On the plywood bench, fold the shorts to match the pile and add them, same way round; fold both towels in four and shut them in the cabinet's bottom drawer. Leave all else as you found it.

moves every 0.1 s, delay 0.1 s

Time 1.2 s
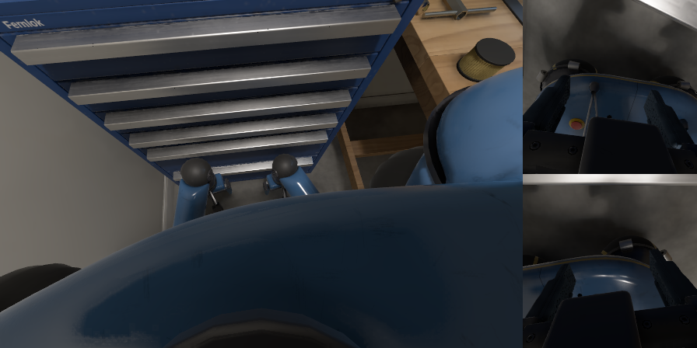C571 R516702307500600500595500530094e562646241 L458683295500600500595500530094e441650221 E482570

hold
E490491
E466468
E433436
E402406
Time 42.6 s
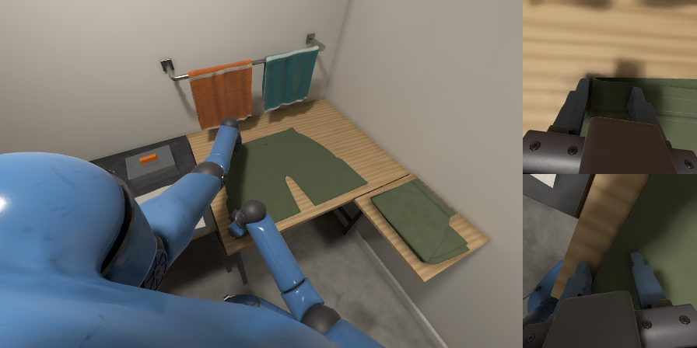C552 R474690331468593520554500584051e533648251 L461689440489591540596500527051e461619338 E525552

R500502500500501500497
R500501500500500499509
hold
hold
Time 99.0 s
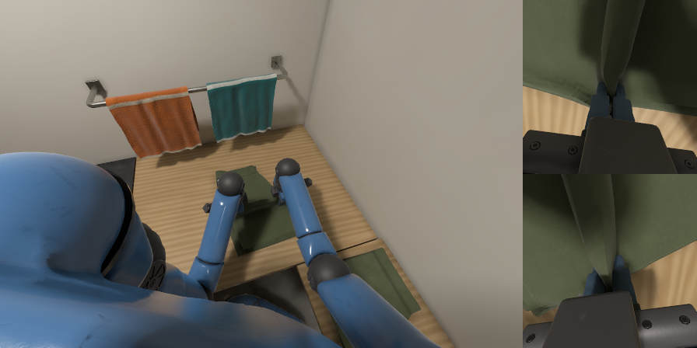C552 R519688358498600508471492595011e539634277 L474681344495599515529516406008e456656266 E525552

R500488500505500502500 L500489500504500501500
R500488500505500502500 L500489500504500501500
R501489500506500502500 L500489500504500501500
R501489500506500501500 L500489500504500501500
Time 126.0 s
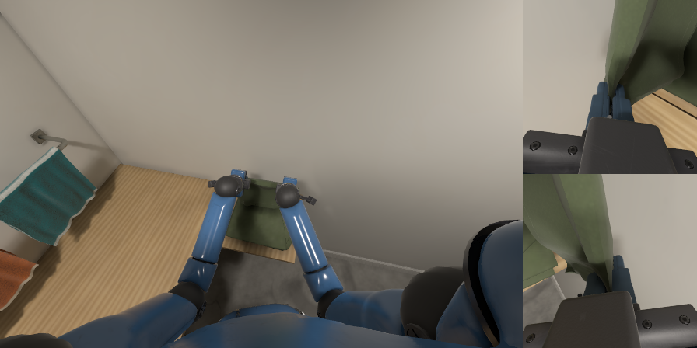C552 R528681374515572568515431571011e547655261 L481677380515572567484569429007e452651265 E492552

R499511495 L499512495
R499508494 L499509494
R499506492 L499506492501500500500
R498504489501500500500 L498504488
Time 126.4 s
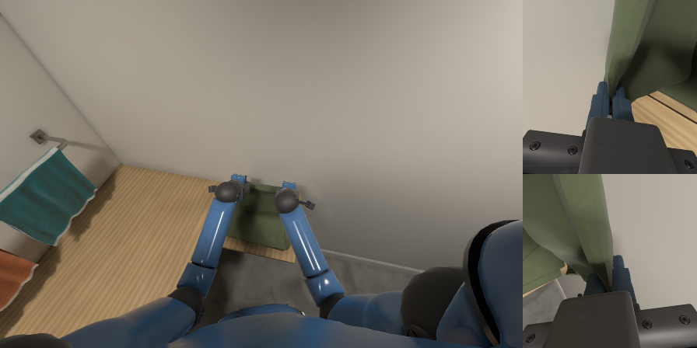C552 R528686371515572568515431571011e547656258 L481682377515572568485569429007e451652262 E492552

R497503486 L497503486501500499500
R496503484501500500500 L496503485
R496503484 L496503484501500500500
R497504485501500500500 L497504485
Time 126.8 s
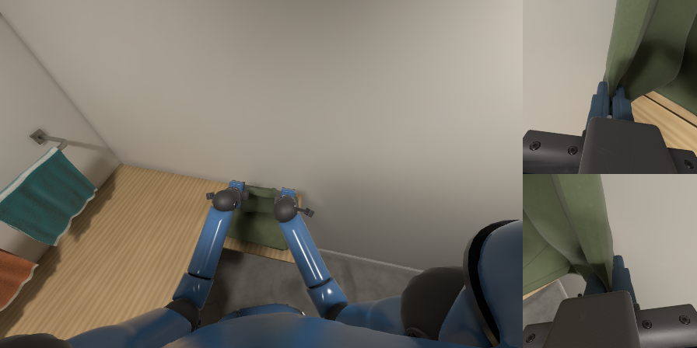C552 R526688365515571569515430570011e549656253 L479684371515571568485570430007e449654256 E492552

R497505487 L497505486501500500500
R498505487501500500500 L497505487
R497504487 L497505487501500500500
R497505487 L497505487
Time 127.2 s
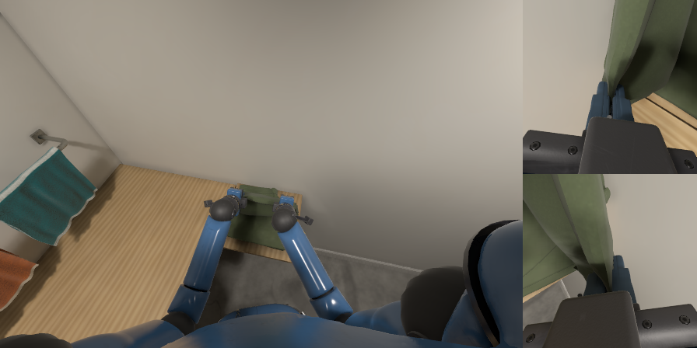C552 R525690359515570569515429569011e552656248 L478686365515571569485571431007e447655249 E492552

R497506487501500500500 L497506487
R498507488 L498506488501500500500
R498507489 L498507489
R498508489 L498508490501500500500
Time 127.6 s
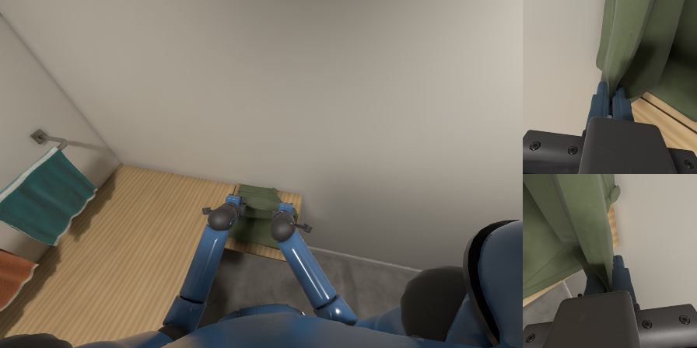C552 R524693354515570570515428568011e554656244 L477689360515570570485572432007e446656243 E492552

R498509490501500500500 L498509490
R498510491 L498510491
R498511492501500500500 L498511491501500500500
R498510493 L498511492
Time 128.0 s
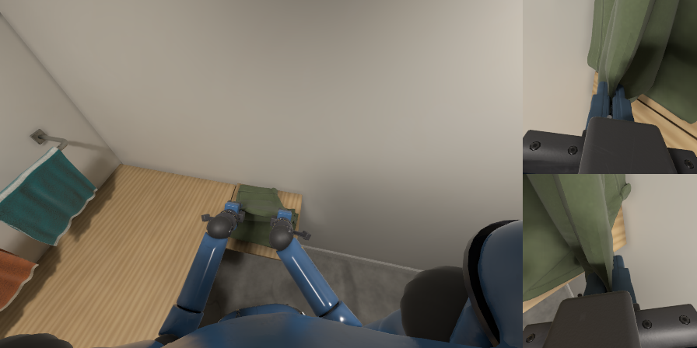C552 R523697349515569571515428568011e557655241 L476693355515569571485572432007e444656238 E492552

R498509493 L498510493
R499507495 L499507495
R500506497 L500504498
L500503499
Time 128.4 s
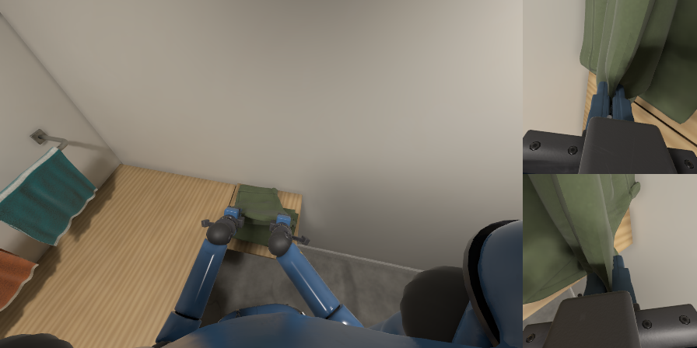C552 R522701347515569571515427567011e558655239 L475697353515569571485573433007e443656235 E492552

hold
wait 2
R500499500501500500500
hold
hold
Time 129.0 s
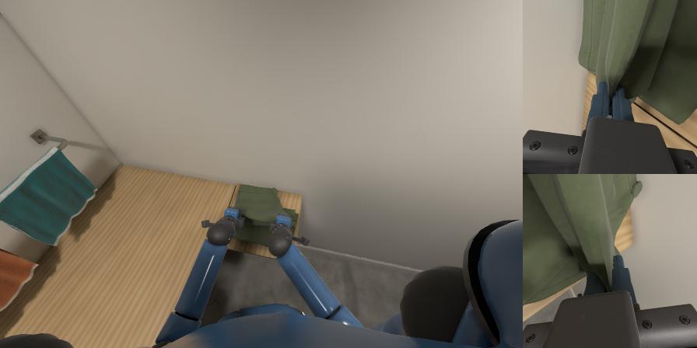C552 R522701347515569571515427567011e558655239 L475698353515569571485572433007e443656234 E492552

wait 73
R499501499 L499501499501500499500
R499503497 L499503497
R499505494501500499500 L499505494501500500500
R498507493502500499500 L499506493502500500500
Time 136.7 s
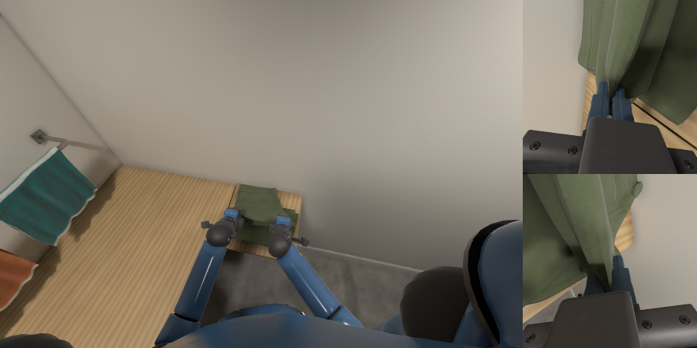C552 R522702346515568571515427567010e559655239 L475699352516568571486573433007e443656233 E492552

R498508492502500500500 L498508492
R498509491502500500500 L498509491502500500500
R498509491502500500500 L498509490502500500500
R498509491502500500500 L498509490502500499500
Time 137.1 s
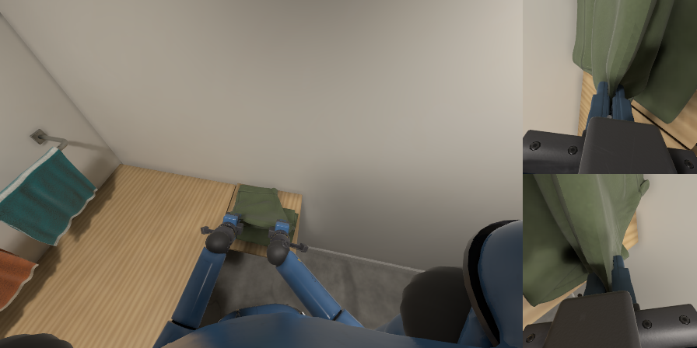C552 R521706343516566573514425565010e561654237 L474702348516567573486575435007e442656229 E492552

R498509490 L498509490502500499500
R498509490502500500500 L498509491502500500500
R498509491502500499500 L498510491502500500500
R498509491502500499500 L497510491503500499500
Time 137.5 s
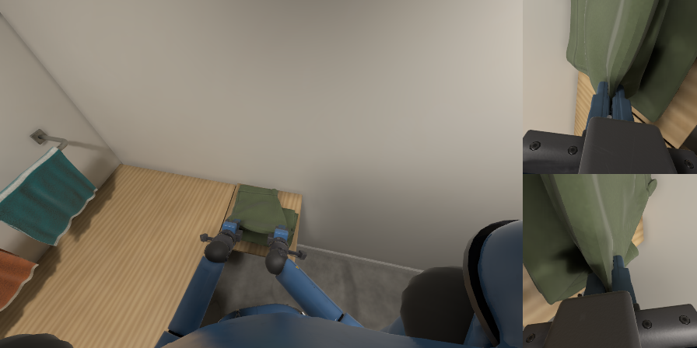C552 R520710338516564575514423563010e563654236 L473706344516564575486576437007e440655225 E492552

R498508491503500500500 L497508491503500499500
R498508491503500500500 L498509490503500500500
R498509491503500499500 L498509490504500500500
R498509491503500499500 L498508490503500499500
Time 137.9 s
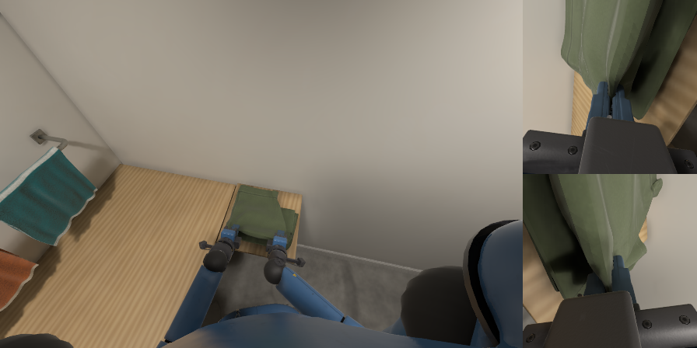C552 R519714334516561578513421559010e565654237 L472711340517561577487579440007e439655221 E492552

R498507492503500500500 L498508491503500499500
R499506493502500500500 L499507493503500499500
R499505494502500499500 L499505494
R499504496 L499504496501500500500
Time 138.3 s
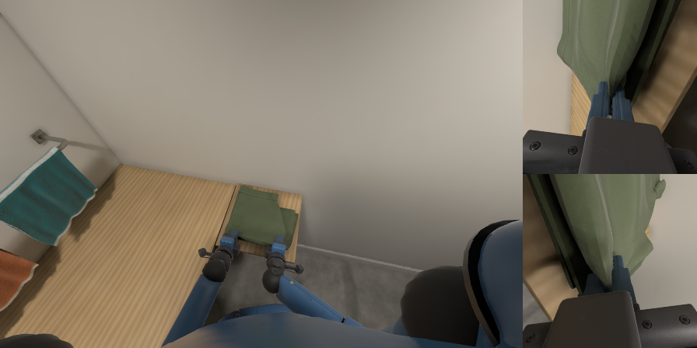C552 R519717331517557580512418556010e567654238 L472714336518557580488582444007e438654218 E492552

hold
hold
hold
hold
hold
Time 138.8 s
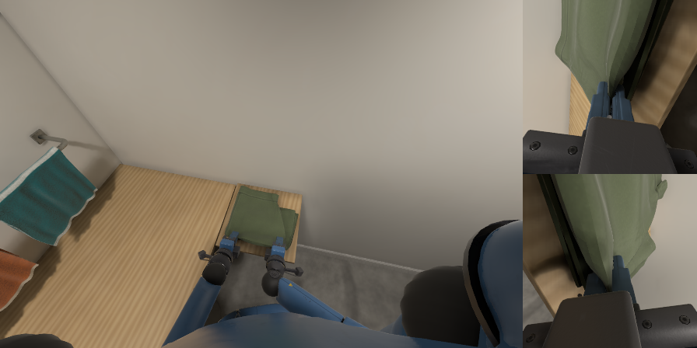C552 R519718330517556581512417555010e567654238 L471715335518556581488583445007e437654217 E492552

hold
R500499499500500500518 L500498499500500500521
R500497499 L499497499
R500497499 L499497499
R500497499 L500497499
R499497499 L500497499
